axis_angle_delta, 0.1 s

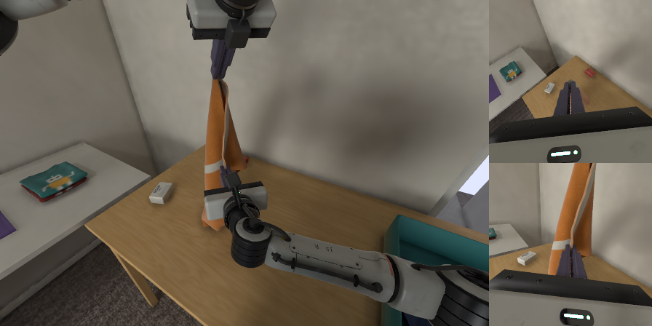R 565 181 1014, 86 47 -18, 48 -88 0, 3. L 607 197 1262, 56 43 -71, 60 -80 0, 4. Base. Head 14 36. Camera 155 22 1354, 79 20 -58, 25 -97 0

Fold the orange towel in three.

right position: -0.2 -0.7 0.3; rotation: -0.72 0.05 0.69 1.1; gripper: 0.4
left position: -0.3 -0.1 0.1; rotation: 0.00 0.00 -1.00 1.7; gripper: 0.4
base: 0.0 0.0 0.0
head: -0.1 0.0
